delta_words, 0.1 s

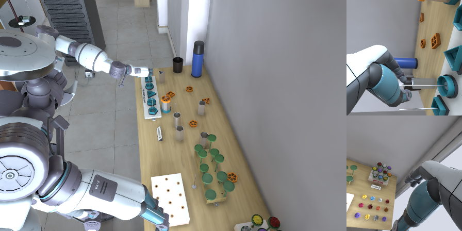R -93 485 177, 0 100 0, 99 0 -12, 119, tips 21 -14 152, 30 130 154, 6 130 155. L -171 947 1312, 26 58 77, -96 21 17, 9, tips 22 -37 153, 23 -79 155, 9 -54 93. Base. Camera 1931, 0 72 69, 100 0 0

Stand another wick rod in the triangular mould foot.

Rt500500500i500500500 L right 1 up 21 near 1 open 2t500501500i500499500m500500500 B500500500
